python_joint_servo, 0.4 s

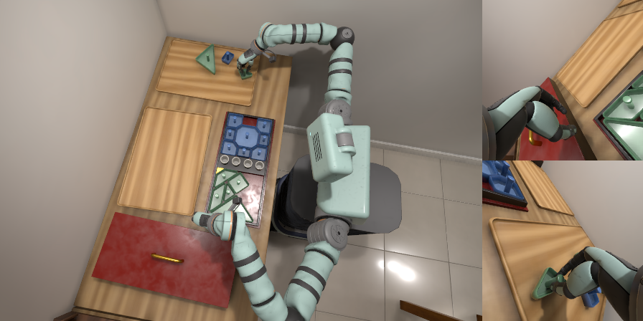R joints 118 116 -94 106 129 -62 5, 540 -434 43, 1 0 -100, 92 39 1, 3, tips 13 27 105, 13 48 106, 5 37 62. L joints 133 93 -85 118 114 -91 84, 557 250 127, 0 0 -100, -100 0 0, 14, tips 12 -21 105, 13 -58 105, 5 -37 62. Torso joints 74. Base. Camera 452 301 978, 3 -31 -95, -98 -18 3
right.servo_j([2.066, 2.026, -1.632, 1.846, 2.243, -1.074, 0.090])
right.gripper.move(0.003)
right.move_thumb(0.013, 0.027, 0.105)
right.move_index(0.013, 0.048, 0.106)
right.move_middle(0.005, 0.037, 0.062)
left.servo_j([2.326, 1.617, -1.475, 2.065, 1.991, -1.583, 1.463])
left.gripper.move(0.014)
left.move_thumb(0.012, -0.021, 0.105)
left.move_index(0.013, -0.058, 0.105)
left.move_middle(0.005, -0.037, 0.062)
torso.move(0.074)
base.move(0.000, 0.000, 0.000)

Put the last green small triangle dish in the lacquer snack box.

right.servo_j([2.107, 2.015, -1.534, 1.826, 2.303, -1.238, 0.197])
right.gripper.move(0.000)
right.move_thumb(0.014, 0.036, 0.103)
right.move_index(0.014, 0.040, 0.104)
right.move_middle(0.005, 0.037, 0.057)
left.move_thumb(0.013, -0.021, 0.105)
